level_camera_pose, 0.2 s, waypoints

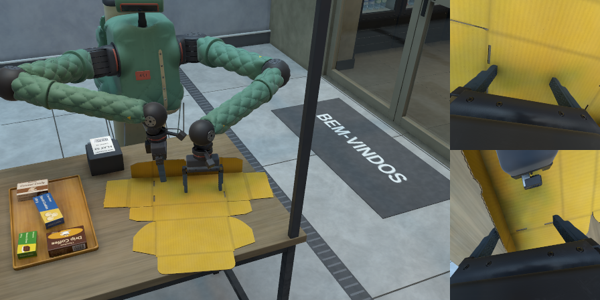R -194 959 1370, 10 99 -3, 11 -4 -99, 110. L -55 1020 1347, 2 99 -15, -99 0 -12, 109. Base. Camera 1036, 1 54 84, 100 -2 0
R451740593510599497511496401110 L486755587502599485401500488109 B500500500

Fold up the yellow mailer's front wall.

R451742586511599497511496401110 L486758587503599486401502489110
